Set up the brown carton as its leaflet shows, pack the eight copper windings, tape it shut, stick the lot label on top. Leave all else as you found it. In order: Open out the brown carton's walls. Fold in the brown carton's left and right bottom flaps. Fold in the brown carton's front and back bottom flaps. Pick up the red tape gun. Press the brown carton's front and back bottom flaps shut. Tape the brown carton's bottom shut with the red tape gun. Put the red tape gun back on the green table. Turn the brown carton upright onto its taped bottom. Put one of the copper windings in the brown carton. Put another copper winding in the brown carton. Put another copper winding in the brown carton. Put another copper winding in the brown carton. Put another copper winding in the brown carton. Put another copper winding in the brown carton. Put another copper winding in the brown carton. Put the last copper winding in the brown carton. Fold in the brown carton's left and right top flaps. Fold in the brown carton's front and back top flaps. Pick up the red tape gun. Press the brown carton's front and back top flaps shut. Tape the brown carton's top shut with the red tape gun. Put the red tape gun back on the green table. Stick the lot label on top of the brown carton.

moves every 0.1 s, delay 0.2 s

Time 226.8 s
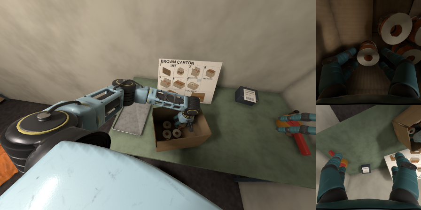C555 R609576279507596527412494546112t518434631i519567631m481566631r481434631e620541192 L538653327498599510401500486059t519538631i519463631m481463631r481537631e464582325 E529554

L496419499
L491422499
L473434496
L453450494
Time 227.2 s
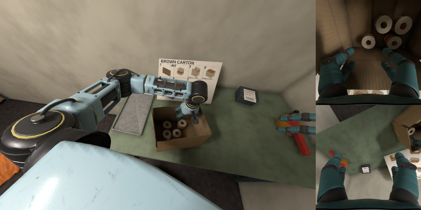C555 R609576279507596527412494546112t518434631i519567631m481566631r481434631e620541192 L538625327499599511401501486062t519539631i519461631m481461631r481539631e461570330 E529554

L434469492
L423483490
L419491489
L422494489
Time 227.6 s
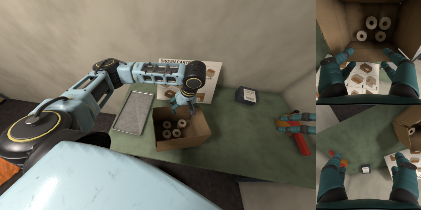C555 R609576279507596527412493546112t518434631i519567631m481566631r481434631e619541192 L525610325500599511401501486062t519539631i519461631m481461631r481539631e450566332 E529554

L444496492e446488487
Le472492492
L490500498
hold
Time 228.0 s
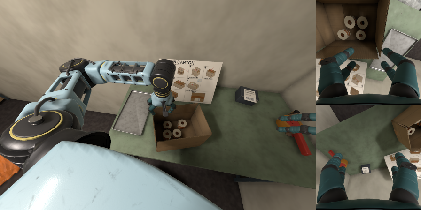C555 R609575279507596527412494546112t518434631i519567631m481566631r481434631e621541192 L500607321500599511401501486062t519539631i519461631m481461631r481539631e425562328 E529554

hold
hold
hold
hold
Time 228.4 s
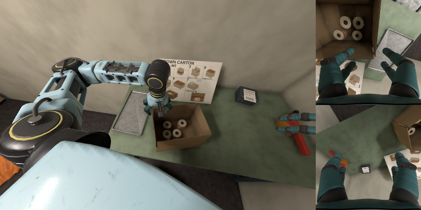C555 R609576280507596527412494546112t518434631i519567631m481566631r481434631e620541192 L499608321499599510401500486062t519539631i519461631m481461631r481539631e424563327 E529554

L497500499
hold
hold
hold
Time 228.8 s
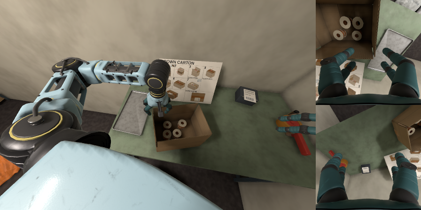C555 R609576280507596527412494546112t518434631i519567631m481566631r481434631e620541192 L499608321499599510401500486062t519539631i519461631m481461631r481539631e424563327 E529554

L498499499
R499495499e500497501 L498495499e500496500
R499490499e500491502 L499490499e500490500
R499486499e500487502 L499487499e501487500
R499489499e500489501 L499489499e501489500
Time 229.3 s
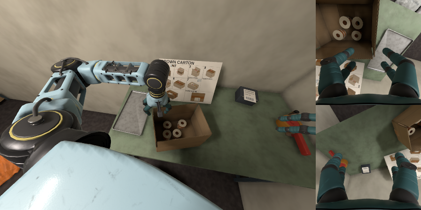C555 R609575279507596527412494546112t518434631i519567631m481566631r481434631e620540192 L498607321498599510401500486062t519539631i519461631m481461631r481539631e424562327 E529555

L499495499
hold
hold
hold
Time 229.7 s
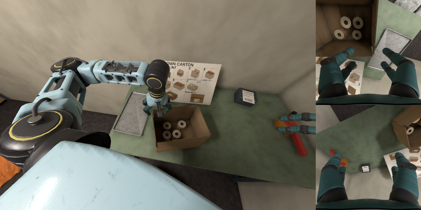C555 R609576280507596527412494546112t518434631i519567631m481566631r481434631e620541192 L498607321498599510401500486062t519539631i519461631m481461631r481539631e424562327 E529554

B497499506
B489498518
B479495535
B469492550
B462490561
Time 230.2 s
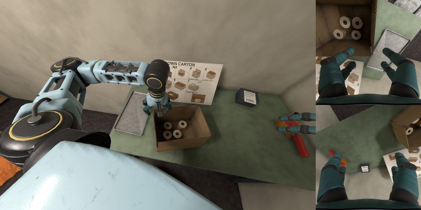C555 R609576279507596527412494546112t518434631i519567631m481566631r481434631e619541191 L498608320498599510401500486062t519539631i519461631m481461631r481539631e421562323 E529554

B457489568
B456488572
B457488571
B461490565
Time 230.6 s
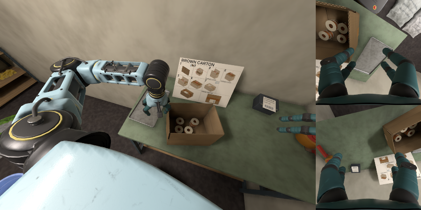C555 R609575279507596527412494546112t518434631i519567631m481566631r481434631e621541193 L498607321499599510401500486062t519539631i519461631m481461631r481539631e421562323 E529554

L502500501 B467492554
B475494541
B485496525
hold
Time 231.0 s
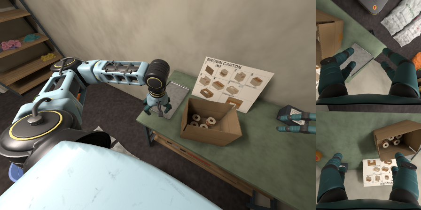C554 R610575280507596527412494546112t518434631i519567631m481566631r481434631e621541193 L499607322499599510401500486062t519539631i519461631m481461631r481539631e425562328 E529554

hold
hold
hold
hold
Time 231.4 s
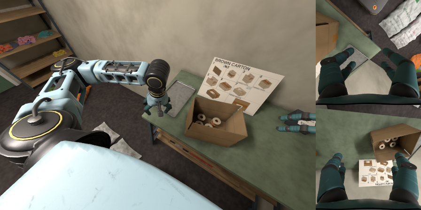C555 R609576280507596527412494546112t518434631i519567631m481566631r481434631e620541192 L499607322498599510401500486062t519539631i519461631m481461631r481539631e424562328 E529554

hold
hold
hold
hold
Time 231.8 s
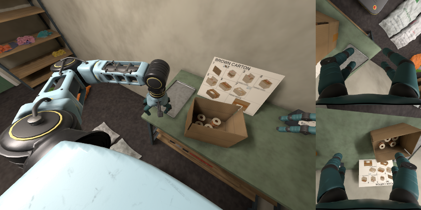C555 R609575279507596527412494546112t518434631i519567631m481566631r481434631e620541192 L498607321499599510401500486062t519539631i519461631m481461631r481539631e424562327 E529554

R510517513501497502500 L510505508502505497500t500510500i500491500m500491500r500509500
R520533524502494503500 L521509515504510494500t500522500i500479500m500479500r500521500
R528547534503491504500 L530512522506514492500t500523500i500475500m500475500r500525500
R532551537504490504500 L533514525507516491500t500516500i500480500m500480500r500520500
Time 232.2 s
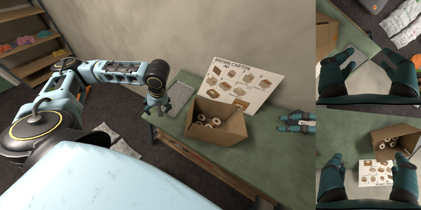C555 R611578282506596527411493545112t518434631i519567631m481566631r481434631e621541193 L500608323500599511401501488070t519543631i519458631m481458631r481542631e425563328 E529554

R533553538505490505500 L534514525507516490500t500509499
R532553538505491505500 L533514525507516490500
R531552538505491504500e503506538 L533513524507516490500
R531551538505491504500 L532514524508516490500
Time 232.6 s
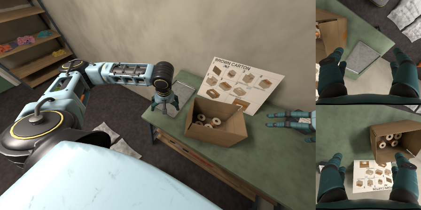C555 R621595294496595530407485534112t518434631i519567631m481566631r481434631e622544202 L511613331512598517401511506112t519565631i519435631m481435631r481565631e429566328 E529554

R532552538505491504500 L532514525508516490500
R530550536505491503500 L531514524507516490500
R521536526504494502500 L522509518505511493500
L511504509503506495500
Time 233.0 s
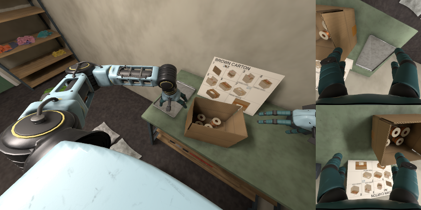C555 R630610306488594533405479525112t518434631i519567631m481566631r481434631e622546213 L521617338524595521405519523112t519566631i519434631m481434631r481566631e432568329 E529554

hold
R499499499 L499499498
hold
hold
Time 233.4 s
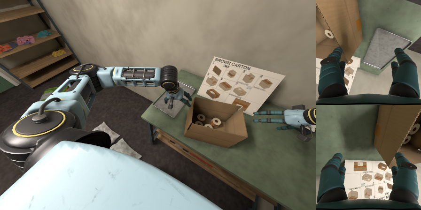C555 R635620312484592535405476519112t518434631i519567631m481566631r481434631e621550221 L527619343532592522409523533112t519566631i519434631m481434631r481566631e432569328 E529554

hold
hold
hold
R499499500 L499499499
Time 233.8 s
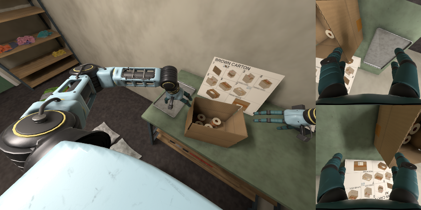C555 R635619313484592535405476519112t518434631i519567631m481566631r481434631e621551222 L527619343532592522409524533112t519566631i519434631m481434631r481566631e433569329 E529554

R499499501
R499499501 L500500500
hold
hold
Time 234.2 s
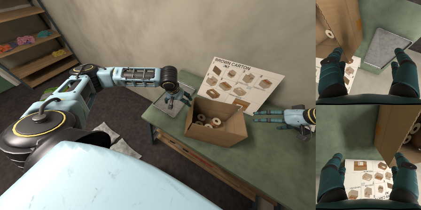C555 R636619313484592535405476519112t518434631i519567631m481566631r481434631e621551223 L528619343532592522409524533112t519566631i519434631m481434631r481566631e433569329 E529554

hold
hold
R498514499 L499514498
R497529499 L499529497
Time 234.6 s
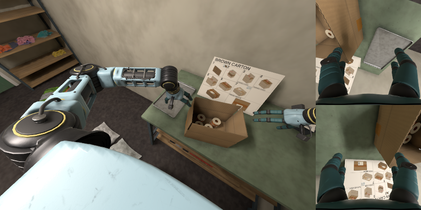C555 R636619313484592535405476519112t518434631i519567631m481566631r481434631e621551222 L528619343532592522409524533112t519566631i519434631m481434631r481566631e433569329 E529554

R497541500 L499541497e503512497
R495541501500499500500 L501541497
R486527503e497508510 L511528494
R475512505 L522512491
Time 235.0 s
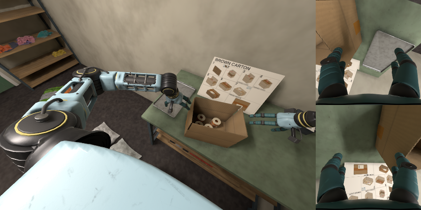C555 R635629314484592535405476519112t518434631i519567631m481566631r481434631e621554224 L528629343532592522409524533112t519566631i519434631m481434631r481566631e434572328 E529554

R467503507 L531503489
R464504508 L534503488
R464510509 L534510489i500498499
R466517509 L532517490i500495498
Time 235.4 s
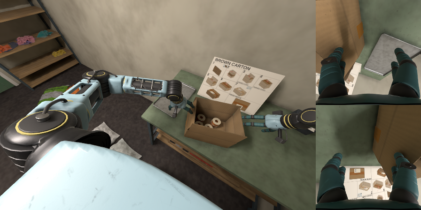C555 R626634316484592535405476518112t518434631i519563632m481566631r481434631e620555226 L537634340532592522409524533111t519566631i519438633m481434631r481566631e443576328 E529554

R470524508i500506498 L528524491i500492497
R474529507i500508497 L524528493i500490496
R480533505i500509496e493513516 L518532494i500489496
R486530503i500508496e493511514 L511533495i500491496
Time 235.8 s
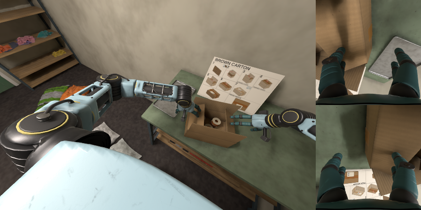C555 R616641319483592535405476518112t518434631i519562633m481566631r481434631e619558230 L547641337532592522409524533112t519566631i519437632m481434631r481566631e453580327 E529554

R491502501 L505525497
R495469500
R498443499i500500501 L500505499i500501500
R497433498i500499501e507470486 L499501499i500503502
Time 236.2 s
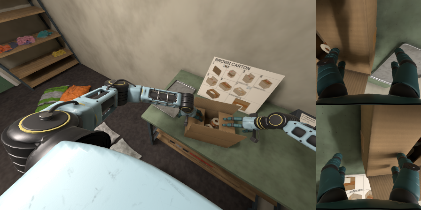C555 R613644319483592535405476518112t518434631i519570629m481566631r481434631e618558231 L550650336532592522409524533112t519566631i519428628m481434631r481566631e457584324 E529554

R488436494497501498500i500498501e504469488 Li500504503
R476444489494501496500i500497501e501468494 Li500505503
R460462482489501495500i500497501 Li500506503
R447477476486502493500i500498501 Li500507503
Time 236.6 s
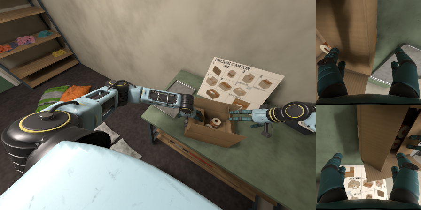C555 R611625319485593534404477519112t518434631i519569630m481566631r481434631e620551227 L550650336533592522409524533112t519566631i519428629m481434631r481566631e457584325 E529554

R439488471484502492500 Li500507503
R437494470483502492500 Li500508503
R439503471484502492500 Li500508503
R445514475485502493500e485492535 Li500509503
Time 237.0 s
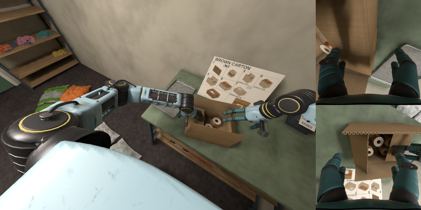C555 R592617309495598519403490524112t518434631i519567631m481566631r481434631e618540229 L550649336533592522409524533112t519566631i519430630m481434631r481566631e457584325 E529554

R461534484489501495500e486503534 Li500509503
R478550493e489516529 Li500509503
R491553498e493523520 Li500509503
R496547499e495523514
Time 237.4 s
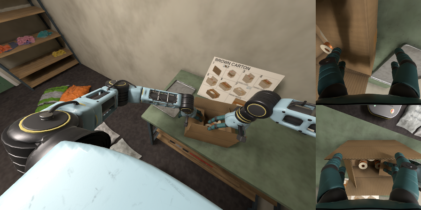C555 R578626303502600505404500527112t518434631i519566631m481566631r481434631e614540240 L550650336533592522409525533112t519566631i519433631m481434631r481566631e457584325 E529554

R498540499e496520510
R498535500e495517510 Li500508503
R498525500e497513506
Rr500502501
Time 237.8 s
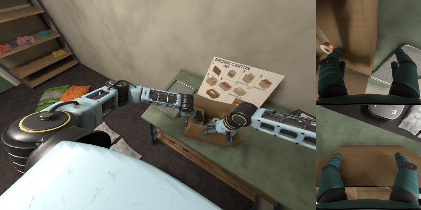C555 R577641303502600504404501526112t518434631i519566631m481566631r481432630e612547245 L550650336533592522409524533112t519566631i519434631m481434631r481566631e457584325 E529554

Rr500502501
Rr500503501
hold
hold
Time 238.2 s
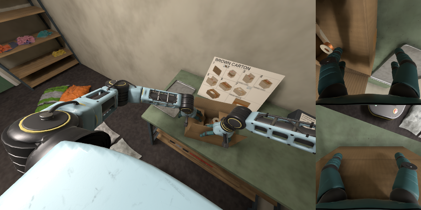C555 R577644303502600505404501526112t518434631i519566631m481566631r481433630e611549246 L550650336533592522409525533112t519566631i519434631m481434631r481566631e457584325 E529554

Rr500503502 L499477500
L499454500
L499434501i500505502e498473513
L500431503i500499500e500472512
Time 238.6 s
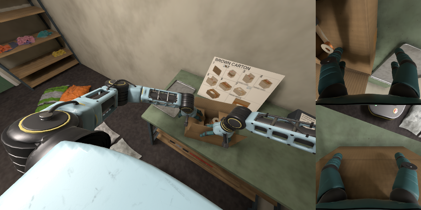C555 R577644303502600505404501526112t518434631i519566631m481566631r481433631e611549246 L550646336533592522409524533112t519566631i519436632m481434631r481566631e457584325 E529554

L505439516i500495498e506473510
R500501499 L510452532i500494498e512477507
Rr500503501 L516469549e519481504
L519483560
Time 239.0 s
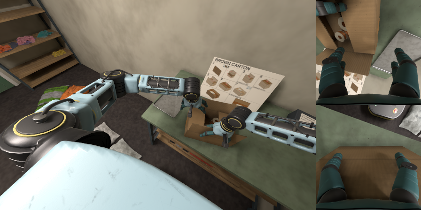C555 R577644303502600505404501527112t518434631i519566631m481566631r481433631e612549246 L551624341532592522409524533112t519566631i519436632m481434631r481566631e457573330 E529554

L520495564
Rr500504501 L519505562
L514525546
Rm500499501 L507541525
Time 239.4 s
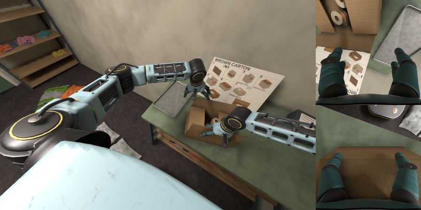C555 R577645303502600505404501527112t518434631i519566631m481566631r481434631e611549246 L557620359532592521409524533112t519566631i519434632m481434631r481566631e463570330 E529554

L498536497
L492518477
Rr500503501 L488505464
L487504460e479505504
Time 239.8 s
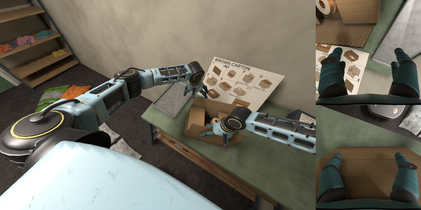C555 R577645303502600505404500527112t518434631i519566631m481567631r481434631e611549245 L559631366532592522409524533112t519566631i519434632m481434631r481566631e471573326 E529554

L488512461
L490520464
Rm500498500 L491529470i500500499
L493536476
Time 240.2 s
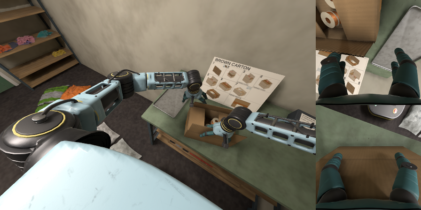C555 R577645302502600505404500527112t518434631i519566631m481566631r481434631e611549245 L556633354532592523409524533112t519566631i519434631m481434631r481566631e463575327 E529554

L496542484
R501497499r500499500 L498543491i500503501
R501479499m500501500r500498499 L500532496i500505502
R502458499 L500519498i500507503
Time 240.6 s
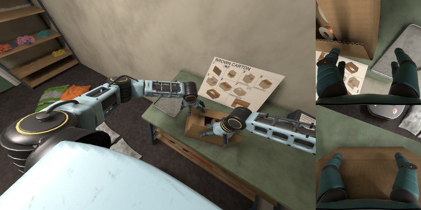C555 R577645303502600505404500526112t518434631i519566631m481565631r481436632e612549246 L554646347533592522409525533112t519566631i519429628m481434631r481566631e461582326 E529554

R502443498502500500500 Li500508504
R504442497504500499500r500499500e508473479 Li500509505
R508458496510500497500e510478474 Li500511505
R512477494515500495500e511487471 Li500513506
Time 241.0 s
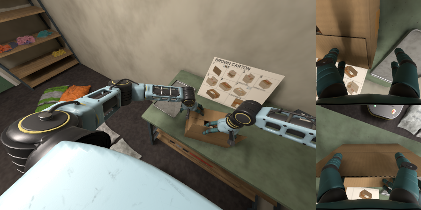C555 R578632302502600506404500526112t518434631i519566631m481566631r481435631e614544242 L554649347534591521409526533112t519566631i519428628m481434631r481566631e461583325 E529554

R514494493519500494500e512496469 Li500514506
R514501494520500495500 Li500515506
R511504503515500496500 Li500516506
R509504514508500498500 L500506500i500516506
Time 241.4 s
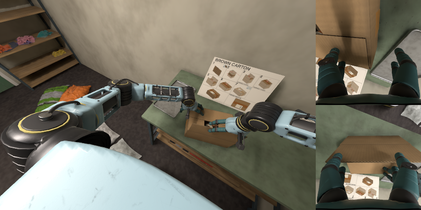C555 R582624301508596526404501526112t518434631i519566631m481566631r481434631e619539230 L554649347535591521410527533112t519566631i519429629m481434631r481566631e461583325 E529554

R508505522 Li500517506
R507506526 Li500517506
R507509525 Li500518506
R507512525i500499500
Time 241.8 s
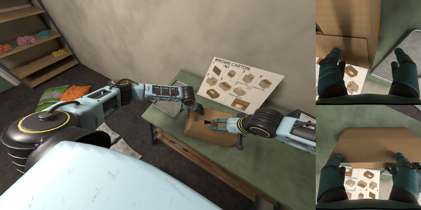C554 R585625307509594532404500527112t519433631i519567631m481566631r481434631e618541232 L554648347535591521410527533112t519566631i519430630m481434631r481566631e461583325 E529554

R508517526 Li500519506
R508523527 Li500520506
R507528524e490514523 Li500520506
R506532520i500498501e490514521 Li500520506
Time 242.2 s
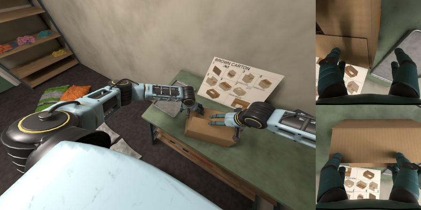C554 R587630316509594532404500527112t519433631i519567630m481566631r481434631e616543239 L555648347535591521410527533112t519566631i519431630m481434631r481566631e461583326 E529554

R504535514t499502501 Li500521506
R503536509
R502527504i500498502 Li500522506
Rt500503501
